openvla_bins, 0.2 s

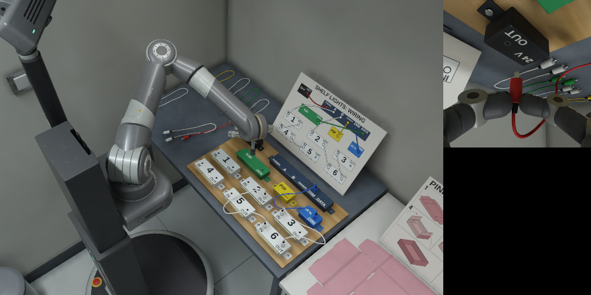R 128 -80 1708, 8 -4 100, -99 -7 8, 6, tips 0 -17 159, 30 94 177, 0 12 161, -30 93 177. Base. Camera 2187, 0 -64 -76

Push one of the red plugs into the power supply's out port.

136 136 131 142 129 129 0 128 128 128 128 128 128 128 129 129 128 128 128 128 128 128
